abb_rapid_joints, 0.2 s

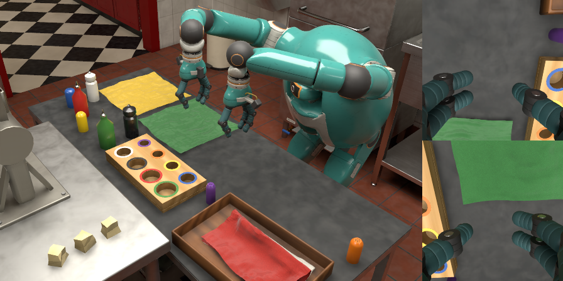R joints 133 49 -77 72 -73 102 52, 576 -94 176, 0 0 -100, -100 -4 0, 40, tips 0 -29 146, 12 28 147, -12 28 147. L joints 138 54 -86 76 -68 97 55, 571 113 176, 0 -1 -100, 100 3 0, 40, tips 0 29 146, 12 -28 147, -12 -28 147. Torso joints 363. Base. Camera 1297 938 902, -50 -65 -57, -79 61 0
T_ROB_R: MoveAbsJ [133.2,48.9,-77.1,71.9,-73.3,102.2,52.3], vmax, fine, tool0;
T_ROB_R: g_MoveTo 39.9;
T_ROB_R: Set_thumb [0.0,-29.1,145.7];
T_ROB_R: Set_index [11.5,27.9,146.6];
T_ROB_R: Set_middle [-11.5,27.8,146.7];
T_ROB_L: MoveAbsJ [137.6,53.6,-85.8,76.1,-67.7,97.0,54.6], vmax, fine, tool0;
T_ROB_L: g_MoveTo 39.6;
T_ROB_L: Set_thumb [0.0,28.9,145.7];
T_ROB_L: Set_index [11.5,-27.8,146.6];
T_ROB_L: Set_middle [-11.5,-27.8,146.7];
Set_torso [363.0];
Set_base [0.0,0.0,0.0];

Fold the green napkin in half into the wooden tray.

T_ROB_R: MoveAbsJ [133.2,48.8,-77.2,71.9,-73.3,102.2,52.3], vmax, fine, tool0;
T_ROB_R: g_MoveTo 40.0;
T_ROB_R: Set_thumb [0.0,-29.2,145.7];
T_ROB_R: Set_index [11.5,28.1,146.5];
T_ROB_R: Set_middle [-11.5,27.9,146.7];
T_ROB_L: MoveAbsJ [137.6,53.7,-85.8,76.2,-67.7,97.0,54.5], vmax, fine, tool0;
T_ROB_L: g_MoveTo 39.9;
T_ROB_L: Set_thumb [0.0,28.3,145.6];
T_ROB_L: Set_index [11.5,-28.2,146.5];
T_ROB_L: Set_middle [-11.5,-27.9,146.6];
Set_base [-11.2,-33.6,-0.4];
